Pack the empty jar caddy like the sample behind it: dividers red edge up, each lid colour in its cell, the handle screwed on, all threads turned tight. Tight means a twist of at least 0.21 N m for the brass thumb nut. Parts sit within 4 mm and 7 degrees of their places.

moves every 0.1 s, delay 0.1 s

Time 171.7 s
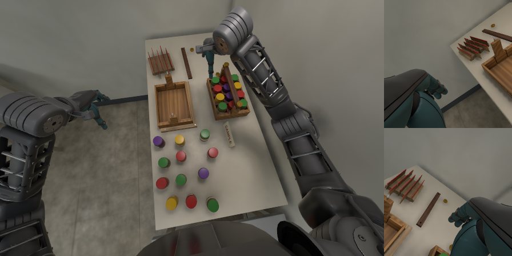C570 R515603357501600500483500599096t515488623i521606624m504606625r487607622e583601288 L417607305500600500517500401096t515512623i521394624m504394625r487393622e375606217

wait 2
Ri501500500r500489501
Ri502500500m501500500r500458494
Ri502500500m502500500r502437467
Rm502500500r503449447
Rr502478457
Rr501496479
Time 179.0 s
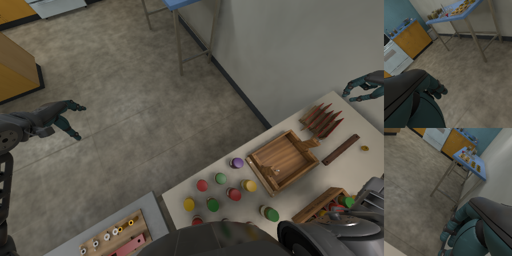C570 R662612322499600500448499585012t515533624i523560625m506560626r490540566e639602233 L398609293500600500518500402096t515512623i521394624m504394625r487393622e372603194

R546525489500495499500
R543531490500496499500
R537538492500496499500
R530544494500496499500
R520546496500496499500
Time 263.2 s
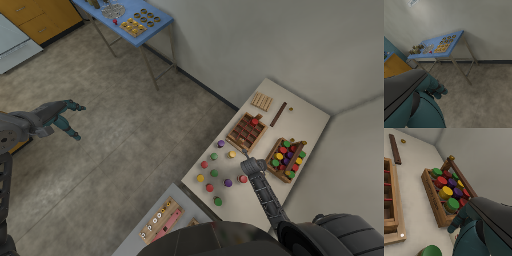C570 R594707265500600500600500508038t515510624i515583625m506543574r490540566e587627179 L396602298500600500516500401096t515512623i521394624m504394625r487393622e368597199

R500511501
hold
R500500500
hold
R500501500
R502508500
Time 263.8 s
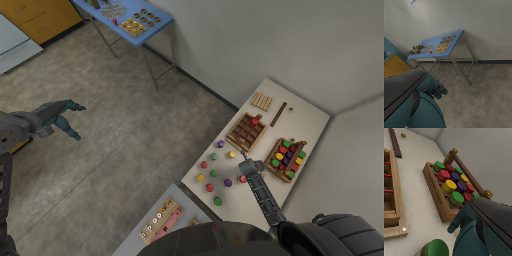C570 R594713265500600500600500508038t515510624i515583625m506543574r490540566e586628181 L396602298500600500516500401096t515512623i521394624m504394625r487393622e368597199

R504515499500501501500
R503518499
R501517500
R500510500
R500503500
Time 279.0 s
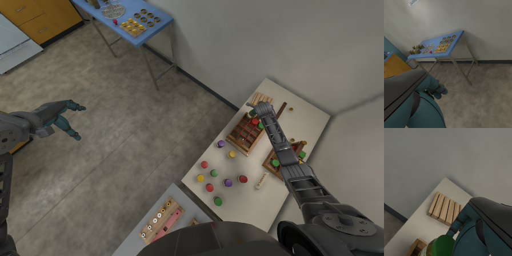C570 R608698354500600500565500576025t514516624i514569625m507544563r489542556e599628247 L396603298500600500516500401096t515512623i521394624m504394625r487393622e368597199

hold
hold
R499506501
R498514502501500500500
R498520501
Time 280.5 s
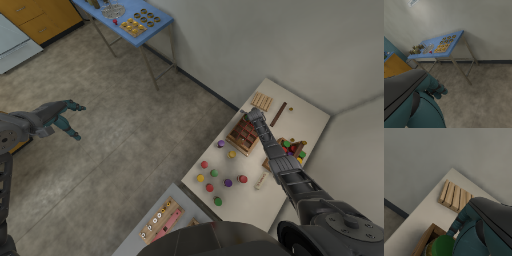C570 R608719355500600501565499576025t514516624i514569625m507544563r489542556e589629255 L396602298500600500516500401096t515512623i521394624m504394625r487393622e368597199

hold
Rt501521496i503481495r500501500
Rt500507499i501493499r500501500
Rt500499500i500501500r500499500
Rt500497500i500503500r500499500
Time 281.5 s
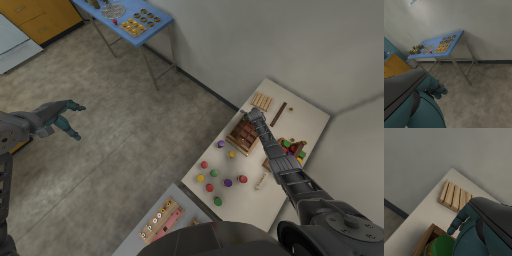C570 R608719355500600501565499576041t514507624i514583625m507544568r490541560e589629255 L396603298500600500516500401096t515512623i521394624m504394625r487393622e368597199

R500490500t501503500m500500505
R499479499r500499503
R493471492e517503479
R483469484m500500501e518505471
R472477473
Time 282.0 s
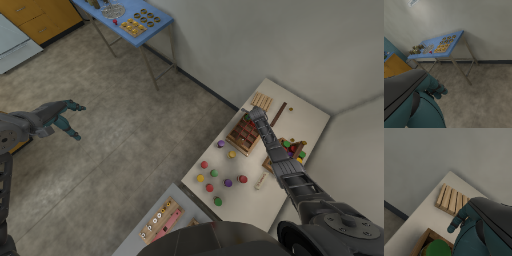C570 R606712354500600501565499576038t515510624i515583625m507544573r490540566e594630249 L396602298500600500516500401096t515512623i521394624m504394625r487393622e368597199

R464488466
R460497463499500500500
R459500463
R459500463
R460501463e492506473
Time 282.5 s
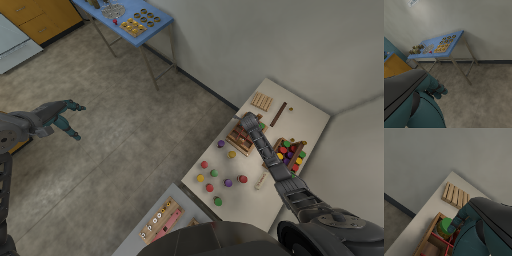C570 R588705337500600501565499576038t515510624i515583625m507544574r490540566e595634232 L396602298500600500516500401096t515512623i521394624m504394625r487393622e368597200

R460501463e492505475
R460500464e489505475
R460501463e487505476
R460503464e486504477
R463508467e485504481
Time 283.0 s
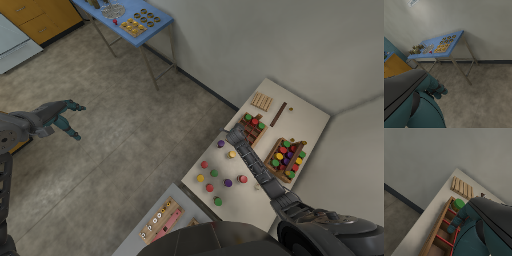C570 R566705317500600501565499576038t515510624i515583625m507544574r490540566e589637217 L396602298500600500516500401096t515512623i521394624m504394625r487393622e368597199

R468513471e485503485
R480517481e489503492
R491517491
R497510498
hold
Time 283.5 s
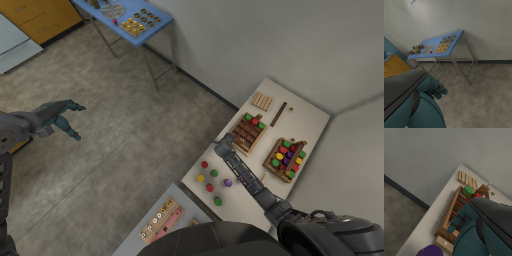C570 R552712304500600500565499576038t515510624i515583625m507544574r490540566e583639211 L396602298500600500516500401096t515512623i521394624m504394625r487393622e368597200

hold
hold
R500506500499501500500
R499512499
R498516499
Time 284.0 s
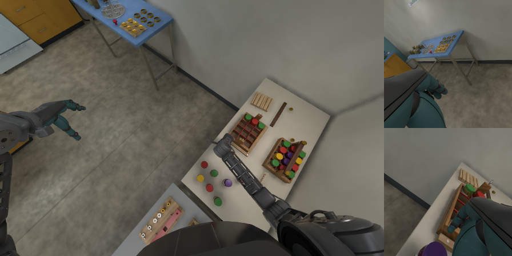C570 R551715304500600500566500576038t515510624i515583625m507544574r490540566e582639211 L396602298500600500516500401096t515512623i521394624m504394625r487393622e368597199

R498516500
R499514500
R500511500
R501507499
hold
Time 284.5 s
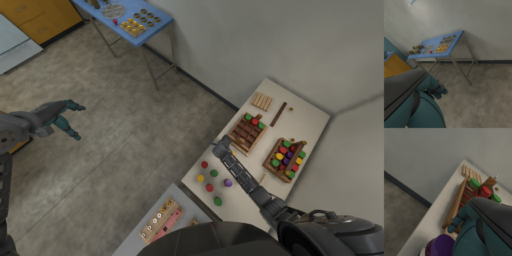C570 R551721304500600500565500576038t515510624i515583625m507544574r490540566e580640212 L396602298500600500516500401096t515512623i521394624m504394625r487393622e368597199

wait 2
Rt500504500i500495500
hold
Rt500504500i500495500
Rt500504500i500495500
Ri500495500
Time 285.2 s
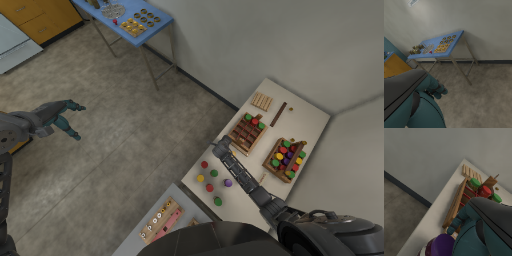C570 R551722304500600500565500576032t515514624i515578625m507544574r490540566e580640212 L396602298500600500516500401096t515512623i521394624m504394625r487393622e368597199

Rt500504500i500495500
Rt500498500i500495500
Rt500498500i500495500
Rt500505499i500495499
Rt501517498i502487497m500500498r500501498
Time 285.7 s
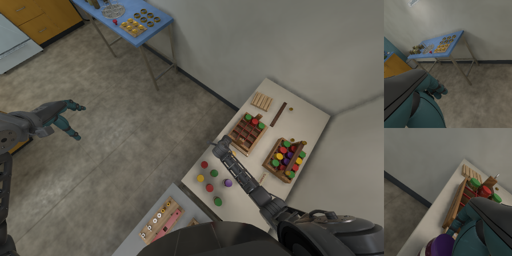C570 R551722304500600500565500576028t515515624i515571626m507544574r490540566e580640212 L396602298500600500516500401096t515512623i521394624m504394625r487393622e368597199

Rt502526495i503478494m500500497r500500497
Rt502527494i503476492m500500497
R500495500t502527493i503474491m500500497r500500497
R500485500500501500500i503474492m500500497r500500497
R501472501500504500500m500500497
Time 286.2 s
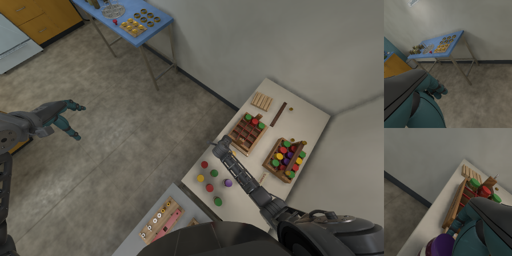C570 R551719304500600500566500575024t515518624i515570625m507544570r490540562e580640212 L396602298500600500516500401096t515512623i521394624m504394625r487393622e368597199

R503460502500507500500m500500497r500501497e503498496
R507453504500510500500e502499498
R514451507500512500500m500500497r500501497
R521455511500514500500
R529460515500515500500m500500497r500501498
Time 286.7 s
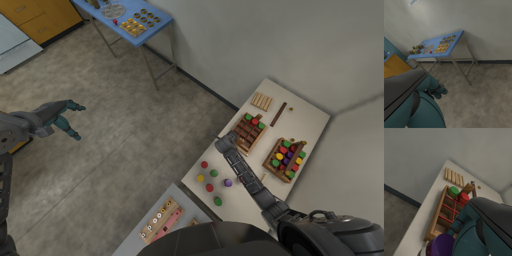C570 R555698306500600500577500564024t515518624i514571625m507544566r490541558e581639210 L396602298500600500516500401096t515512623i521394624m504394625r487393622e368597199

R536468519500514500500
R541477522500514500500e504500519
R545486523499513500500m500501499r500501499e506499522
R547492525499512499500e506499523
R547497525500511499500e507498523
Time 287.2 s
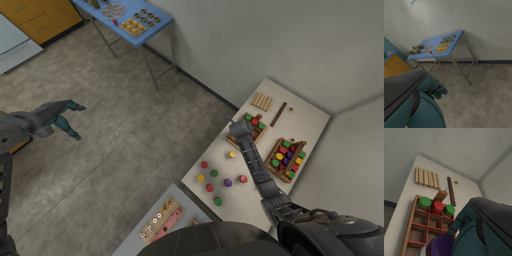C570 R576685317499600500591501542024t515518624i514571625m507545563r490543556e581640218 L396602298500600500516500401096t515512623i521394624m504394625r487393622e368597199

R546499524501511500500e507497524
R546502524500512500500e506496526
R546506525500513499500e504495529
R542513523501513499500t501526494i505473491e502495529
R534522518501512500500
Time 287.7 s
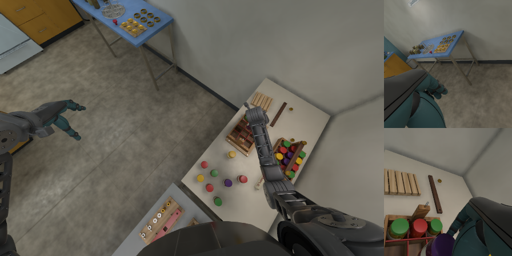C570 R601687330500600500598500520025t515518624i514571625m507545563r490543556e584638232 L396602298500600500516500401096t515512623i521394624m504394625r487393622e368597199

R523525512500509500500
R511522506500506500500
R504515502500504500500
R501507500
R500501500
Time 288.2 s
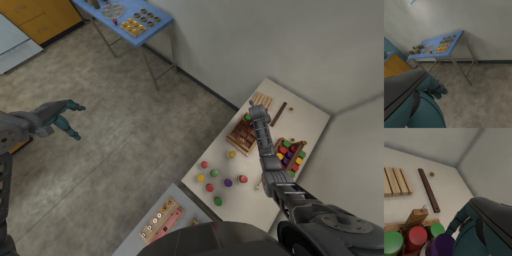C570 R610697334499600500600501507025t513518624i518571626m507545563r490543556e583636241 L396602298500600500516500401096t515512623i521394624m504394625r487393622e368597200

Rt504527493i501474491
hold
hold
R498506501500500499500
R497514502
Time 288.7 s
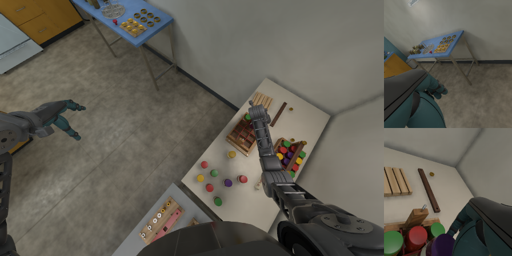C570 R610699334500600500600500507025t515518624i514571625m507545563r490543556e583636242 L396602298500600500516500401096t515512623i521394624m504394625r487393622e368597199

R497520502
R500522501
R500520500
R500516500
R500518500
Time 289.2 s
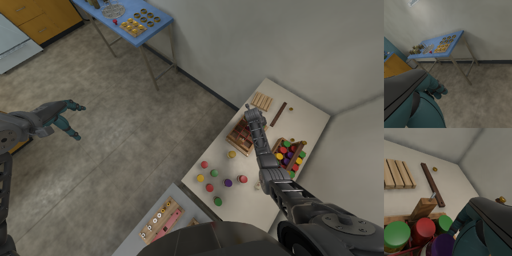C570 R609708335501600500600499507025t515518624i514571625m507545563r490543556e581636244 L396602298500600500516500401096t515512623i521394624m504394625r487393622e368597200

R500522500
R500522500
R500518501
R500510500
hold
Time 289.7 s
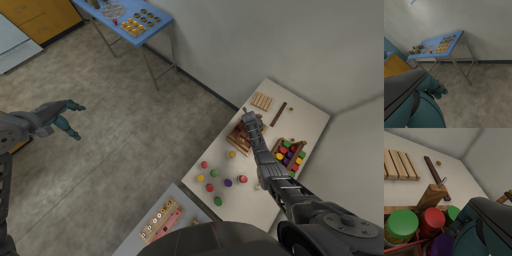C570 R610719334501600500600499507025t515518624i514571625m507545563r490543556e579635248 L396602298500600500516500401096t515512623i521394624m504394625r487393622e368597199

hold
hold
R500500500t501514498i502487497
Rt501500500i500499500
Rt500498500i500502500
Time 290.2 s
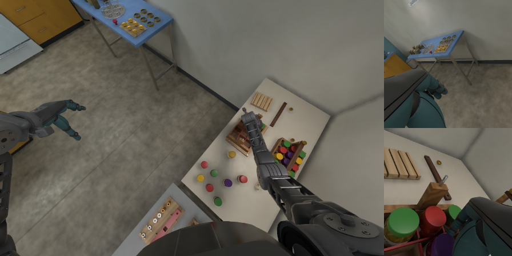C570 R609719334501600500600499507026t515517625i514571625m507545563r490543556e579635248 L396602298500600500516500401096t515512623i521394624m504394625r487393622e368597199

Rt500496500i500504500
Rt500491500i501511500m500499503r500499502
Rt500492500i501511500m500499507r500498506
Rt500497500i501507500m500498507r501497507
Ri500502500m500500506r500498506
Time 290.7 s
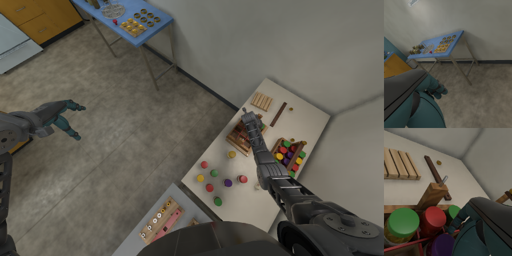C570 R609719334501600500600499507040t515508625i515583625m507544568r490541560e579635248 L396602298500600500516500401096t515512623i521394624m504394625r487393622e368597199

R500495500m499500505r500499504
R500486500t500501500r500500503
R500475499500498500500
R499465497500496500500m500500501
R494460490500494500500e512505472
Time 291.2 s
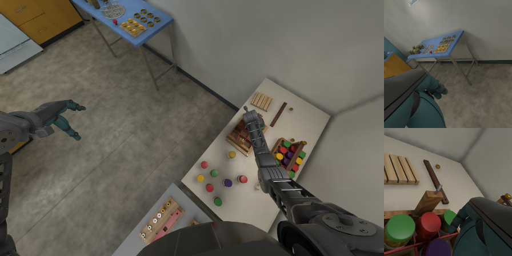C570 R609711334501600500600499509039t515510625i515583625m506543574r490540566e580636245 L396602298500600500516500401096t515512623i521394624m504394625r487393622e368597199

R486461481500493500500e512506465
R479468471500491500500e509506459
R474477465500490500500e506505456
R471486462500490500500e504502456
R469492460499491500500
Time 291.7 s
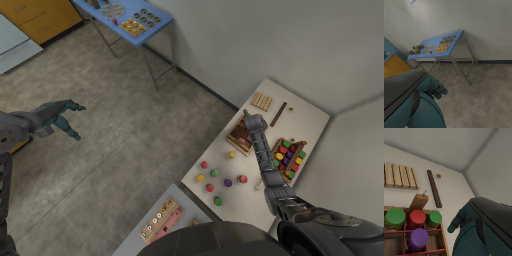C570 R599694321501600501597499524038t515510625i515583625m506543574r490540566e585639226 L396602298500600500516500401096t515512623i521394624m504394625r487393622e368597199

R469497460499491500500
R469500460500492500500
R469504460500492500500
R469507461499491500500e502493465
R471513463500491500500e504491468
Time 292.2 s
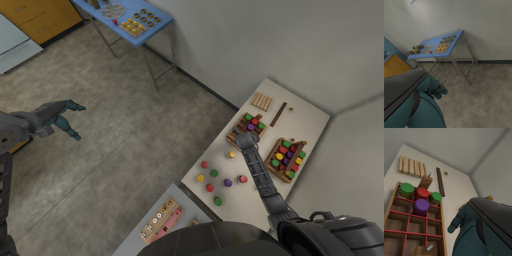C570 R582694300500600500592499540038t515510625i515583625m506543574r490540566e584638204 L396602298500600500516500401096t515512623i521394624m504394625r487393622e368597199

R473520465500491500500e503491472
R476528470500491501500
R483533479500492501500
R491532488500494500500
R496525495500496500500
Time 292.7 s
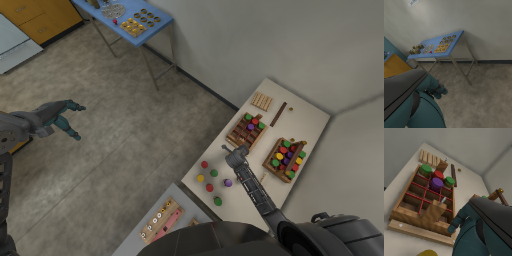C570 R569709284500600500584500554038t515510625i515583625m506543574r490540566e585634191 L396602298500600500516500401096t515512623i521394624m504394625r487393622e368597199

R499515499500497500500
R500506501
hold
R500500500
hold
